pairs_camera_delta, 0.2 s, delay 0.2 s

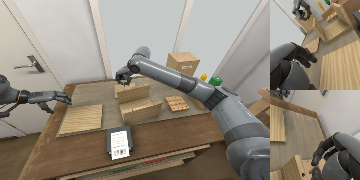R -68 -34 601, 1 73 68, -87 -33 37, 0, tips 16 37 107, 25 55 109, 6 45 63, -14 43 57. L -413 93 550, 22 62 76, -84 52 -18, 85, tips 17 4 123, 28 -97 125, 6 -98 125, -17 -97 122. Base. Head -8 43. Camera 575, 0 -73 -68

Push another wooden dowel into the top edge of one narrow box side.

R: position x=+1 y=+7 z=+5 rotation rx=+0.1 ry=-0.1 rz=+0.3 thumb thumb_x=+5 thumb_y=+15 thumb_z=-8 index index_x=-1 index_y=-15 index_z=-10 middle middle_x=+0 middle_y=+0 middle_z=+0 ring ring_x=+0 ring_y=+0 ring_z=+0 | L: position x=+1 y=+0 z=-1 grip=-1 thumb thumb_x=+0 thumb_y=-1 thumb_z=+0 index index_x=+0 index_y=+0 index_z=+0 middle middle_x=+0 middle_y=+0 middle_z=+0 ring ring_x=+0 ring_y=+0 ring_z=+0 | base forward=+0 left=+0 turn_left=+0.0
